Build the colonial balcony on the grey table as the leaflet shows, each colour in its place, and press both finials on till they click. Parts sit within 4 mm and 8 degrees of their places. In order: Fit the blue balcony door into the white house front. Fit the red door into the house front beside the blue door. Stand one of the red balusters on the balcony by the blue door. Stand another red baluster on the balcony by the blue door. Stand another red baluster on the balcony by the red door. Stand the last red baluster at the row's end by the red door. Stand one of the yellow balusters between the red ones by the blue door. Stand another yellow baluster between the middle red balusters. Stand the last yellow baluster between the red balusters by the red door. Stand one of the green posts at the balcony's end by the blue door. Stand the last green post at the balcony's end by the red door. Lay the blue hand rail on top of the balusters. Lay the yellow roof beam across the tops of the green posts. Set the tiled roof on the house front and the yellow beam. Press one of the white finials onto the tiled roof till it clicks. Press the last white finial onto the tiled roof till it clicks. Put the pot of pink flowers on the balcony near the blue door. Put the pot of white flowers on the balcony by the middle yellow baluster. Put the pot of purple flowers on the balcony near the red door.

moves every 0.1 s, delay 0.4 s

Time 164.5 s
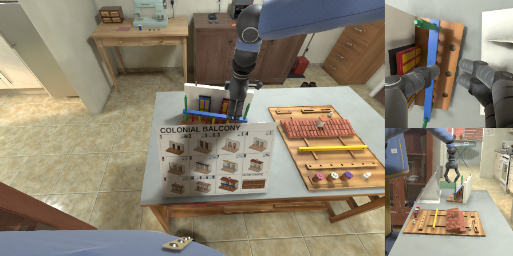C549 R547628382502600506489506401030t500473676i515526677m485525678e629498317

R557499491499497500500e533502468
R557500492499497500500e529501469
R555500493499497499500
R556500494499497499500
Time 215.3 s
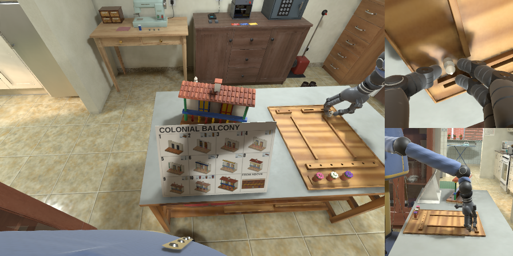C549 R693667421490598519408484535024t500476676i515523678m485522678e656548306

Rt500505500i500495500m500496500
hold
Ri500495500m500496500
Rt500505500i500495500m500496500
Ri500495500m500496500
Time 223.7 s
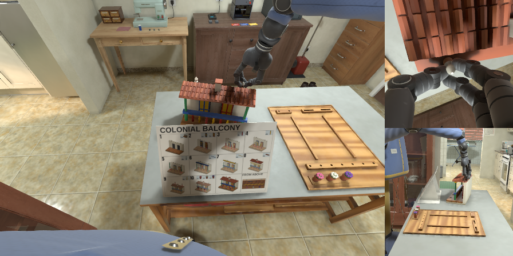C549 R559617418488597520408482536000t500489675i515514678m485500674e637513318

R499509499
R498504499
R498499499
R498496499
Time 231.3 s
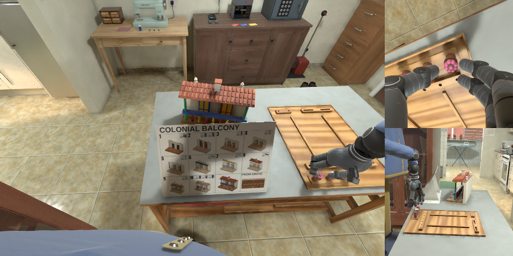C549 R627656325506599513408500540032t500472676i515526678m485526678e689533240

R498518499
R499514499e501507499
R499507499
hold
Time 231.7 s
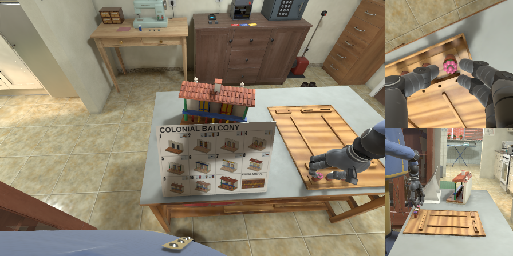C549 R627660325506599513408500540032t500472676i515526678m485526678e690535240

hold
hold
hold
Rt500503500i500496500m500496500
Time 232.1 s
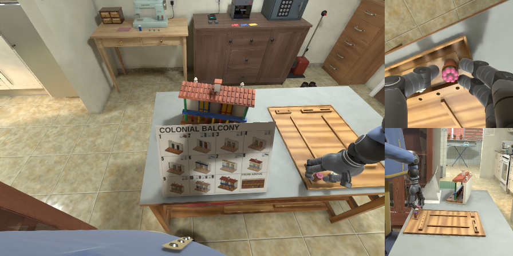C549 R627665325505599514408499540032t500472676i515526678m485526678e690536240

Rt500511500i500488500m500488500
Rt500511500i500489500m500489500
Rt500502499i500498499m500498499
Rt500503498i500497498m500498498
Rt500507497i500495498m500496498
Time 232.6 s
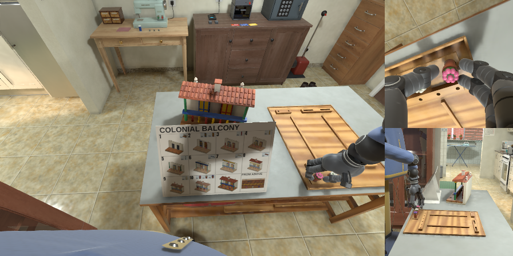C549 R627664325505599514408499540028t500474676i515524678m485524678e690536240

Ri500495498
R499497500i500494498m500495499
R498495500
R498487500
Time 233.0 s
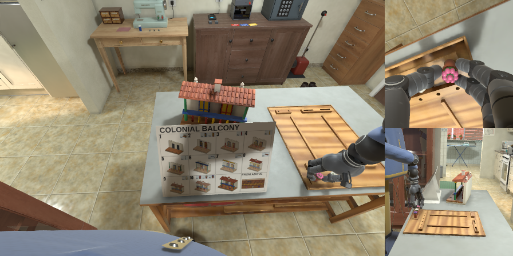C549 R627664325505599514408499540019t500478676i515520678m485520678e690536240

R497479502t500507498
R489474511
R481473521
R474472530499499499500e487481539
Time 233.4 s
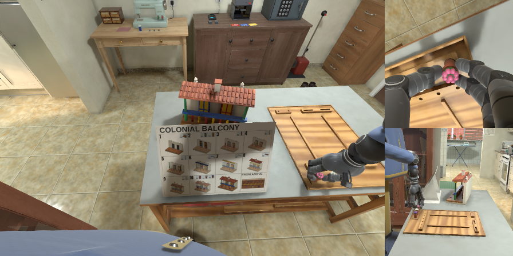C549 R627663325505599514408499540018t500479676i515520678m485519678e690536240

R469469536e483477545
R467468537500499500500e480476544
R467468536500499500500
R466469535
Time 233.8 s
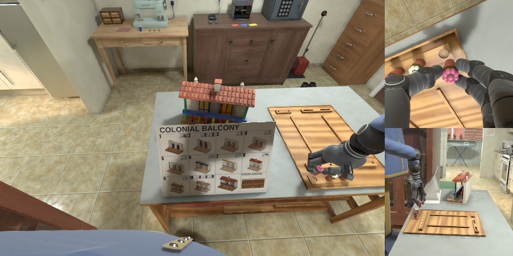C549 R622653331505599514408499540018t500479676i515520678m485519678e686529250

R464471533500499500500
R461472533500498500500e476481538
R457474530e474482538
R453477526500498500500e467473538
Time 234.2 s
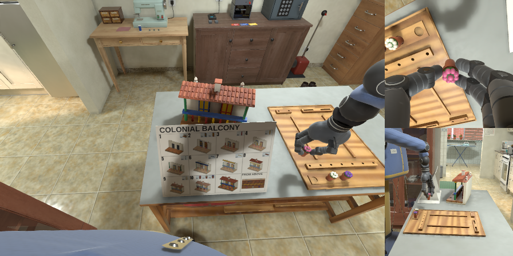C549 R609640347506599513407500538018t500479676i515520678m485519678e677519268

R450480522501498500500e463467536
R448482519501497500500e463474535
R446486515500497501500e467486533
R445490511500497501500e466494534
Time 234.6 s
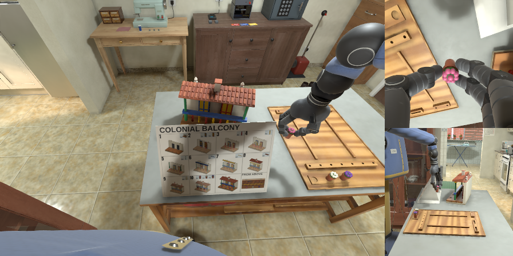C549 R592629360505599513407500536018t500479676i515520678m485519678e664509286

R444492507500497500500e466495533
R443495505500497500500e464497533
R442497503500497500500e464499532
R441499503501497501500e462500531
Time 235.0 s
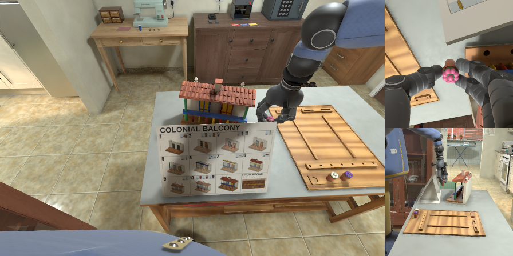C549 R571623368505599514405500532018t500479676i515520678m485519678e648499301

R442501504501497501500e461502530
R443504506500496500500e458505531
R444508509500496500500e457509531
R447515513e457513530
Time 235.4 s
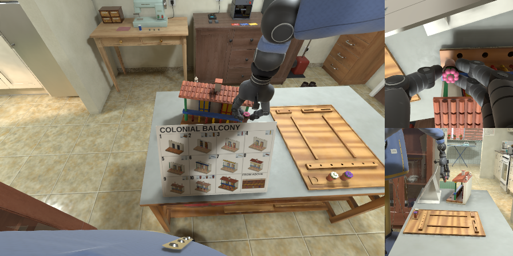C549 R547621370505599514404501528018t500479676i515520678m485519678e631497315

R451521517500498501500e459518528
R459528522
R467534526501498500500
R474539528
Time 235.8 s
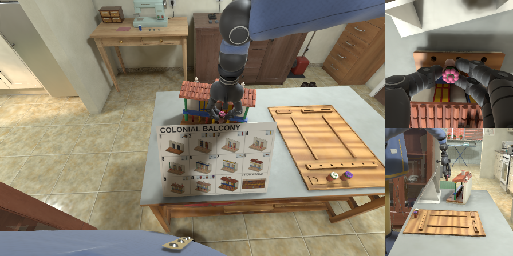C549 R524625373504599514403501524018t500479676i515520678m485519678e612500328

R479539528501498501500
R484535524e480528514
R489530518
R493522510
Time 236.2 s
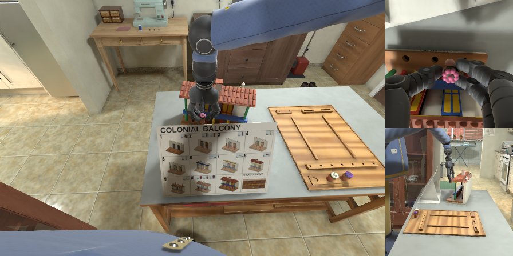C549 R508638383504599514402501521018t500479676i515520678m485519678e596511339

R498515504
R499508500501500500500
R500502499
hold
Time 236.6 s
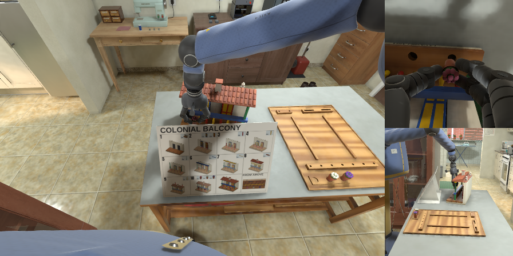C549 R501652392503599514402500520018t500479676i515520678m485519678e589520343

hold
hold
hold
hold
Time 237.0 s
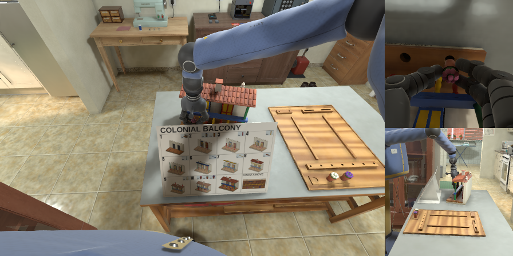C549 R501655392503599514402500520018t500479676i515520678m485519678e589522344

R499499499
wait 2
R499501499
R500503499499500501500
R500504500
R500504500499500501500
R499505499500500501500
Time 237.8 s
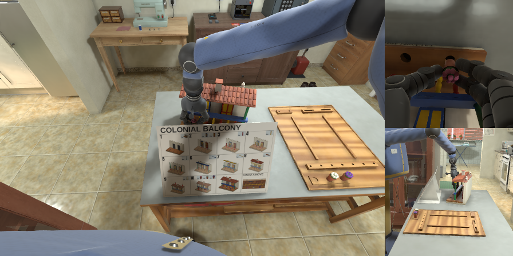C549 R501656392503599514402500520018t500479676i515520678m485519678e589522344

R499505499
R499505499
R499505500
R499505500
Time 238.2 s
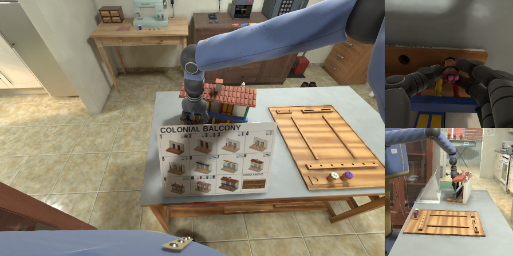C549 R501658392501599513402498520018t500479676i515520678m485519678e590525344

R499505500
R499504499
R499502499
hold
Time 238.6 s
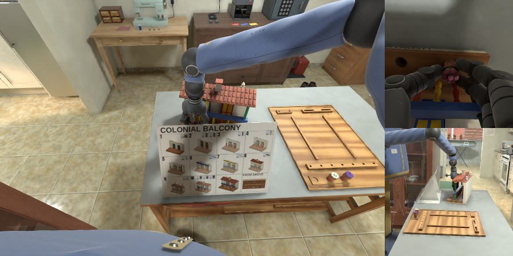C549 R501661392501599513402498520018t500479676i515520678m485519678e590527344

hold
hold
Rt500505498i500495499
Rt500502499i500498499m500498499
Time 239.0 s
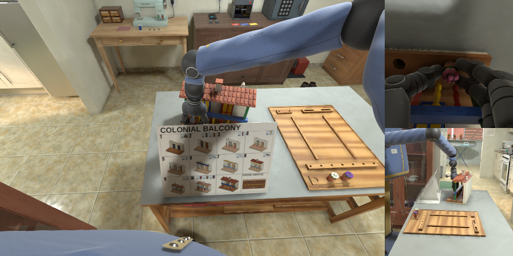C549 R501662392501599513402498520018t500479676i515520678m485519678e590528345

Rt500499500i500501500m500501500
Rt500498500i500502500m500502500
Rt500497500i500503500m500503500
Rt500496500i500504500m500504500
Rt500496500i500505500m500505500
hold
Rt500498500i500502500
hold
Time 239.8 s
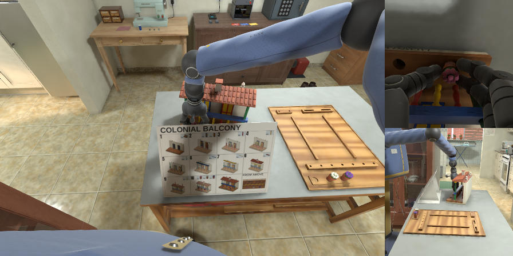C549 R501662392501599513402498520025t500475676i515523678m485523678e590528345

R499498499
R499489499e499493499
R500477499e500485497
R503465494e507477493
R507459487e513474490
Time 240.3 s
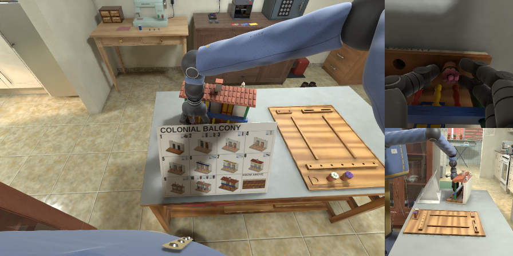C549 R501662392501599513402498520032t500472676i515527678m485526678e590528345

R513456478e521471486
R518458471499501500500e526472483
R521459468
R523461469
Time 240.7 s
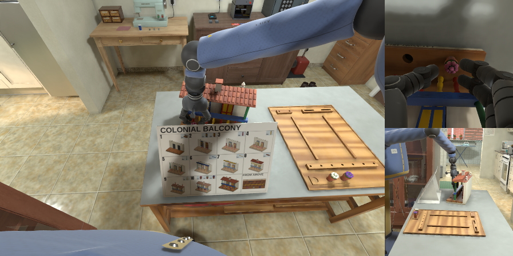C549 R503649390501599514402498520032t500472676i515527678m485526678e594518341

R529465471499501499500
R536470474499502499500e537479474
R543477479499503500500e541484471
R549484484e544489469
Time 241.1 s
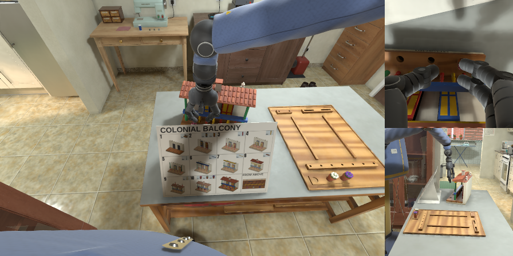C549 R512632378501599514402498521032t500472676i515527678m485526678e606506333

R553492489499502499500
R554497493499503499500
R553501496499503499500
R554504499500503499500e539507471
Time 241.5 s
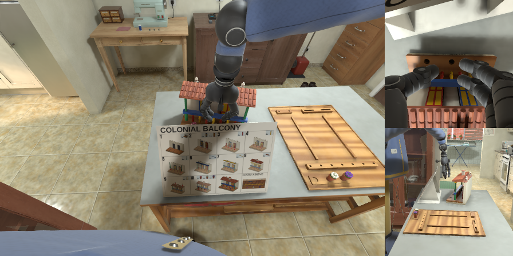C549 R530622369501599514403498524032t500472676i515527678m485526678e623498321

R554506500500503499500e536507471
R553506500500503499500e534508471
R552506501e533510471
R553506501500502499500e532511470
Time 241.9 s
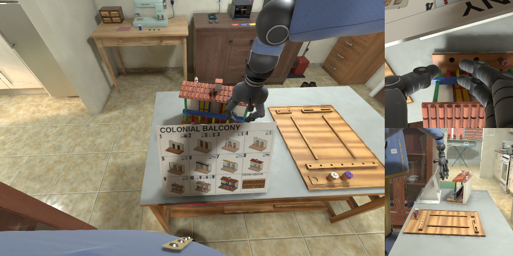C549 R553623367502599513404498528032t500472676i515527678m485526678e640500309

R553507500500503499500e530511470
R553508498501503499500e529512469
R552508494501503499500e528512467
R552509491e528512465
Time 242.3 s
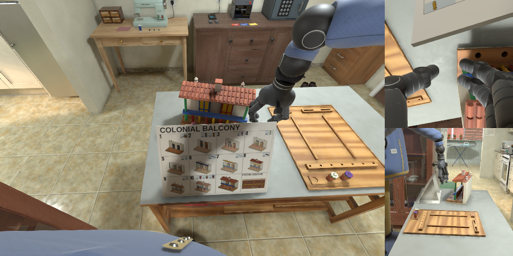C549 R576626368503599513405499531032t500472676i515527678m485526678e655503296

R550510487500502499500
R549512482500503499500
R546515476e525515461
R542515471500502499500
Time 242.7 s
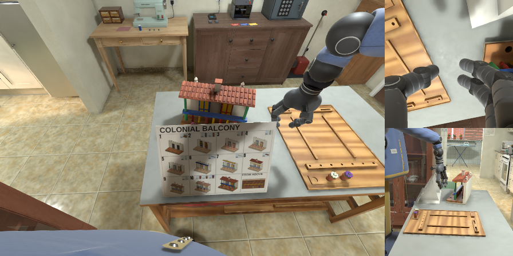C549 R599630366504599514406499534032t500472676i515527678m485526678e667507282

R538516466
R534517462500501499500
R530518459500501499500e521518453
R528518457e518517452
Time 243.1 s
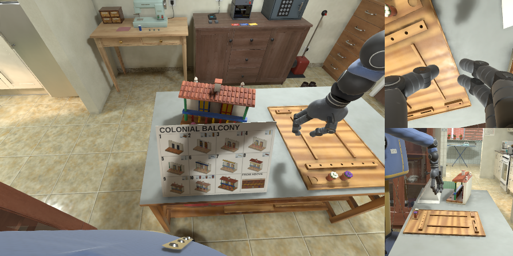C549 R619636357504599513407499537032t500472676i515527678m485526678e677513265

R526517458500501499500e516518452
R524516461e514520453
R519516469500501500500e510518462
R514516477e508521471
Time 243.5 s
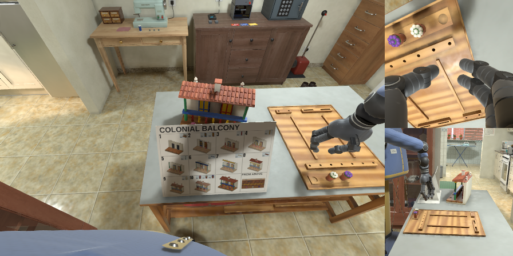C549 R633645340505599513408499538032t500472676i515527678m485526678e686521246

R507515487e506522483
R502513495e503519495
R499508499e501511500
Re501505498
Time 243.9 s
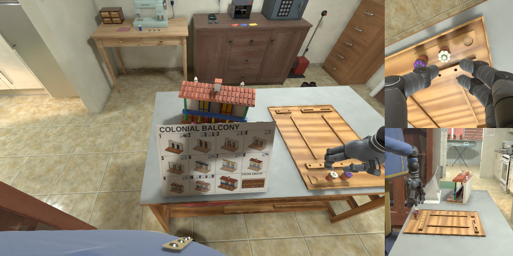C549 R641652327505599514408499539032t500472676i515527678m485526678e690528230

hold
hold
R499508500
R499517501
